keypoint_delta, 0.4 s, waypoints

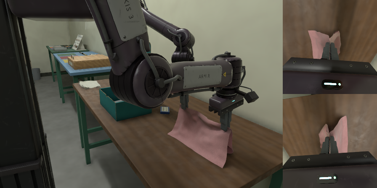R 290 324 590, 14 99 8, -86 16 -48, 3. L 187 323 768, 13 99 7, 86 -15 49, 2. Base. Camera 446, 0 33 94, 100 0 0

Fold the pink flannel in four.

R499466502516496508508500504 L498466502510498503518498509 B500500500
